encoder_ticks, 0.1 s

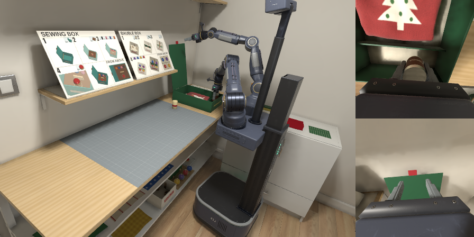R joints -8 29 11 60 -42 29 18, 730 -165 517, 93 13 -34, 13 -99 0, 59. L joints -57 75 -15 58 2 63 57, 420 -241 76, 0 0 -100, 13 -99 0, 47. Torso joints 556. Base. Camera -371 1301 684, 54 -71 -45, -76 -64 9
1953,2380,2179,2725,1569,2377,2257,59,1397,2904,1875,2709,2075,2764,2701,47,556,0,0,2048

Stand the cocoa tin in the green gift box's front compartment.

1953,2380,2179,2725,1568,2377,2257,59,1399,2926,1876,2712,2074,2741,2703,37,556,0,0,2048
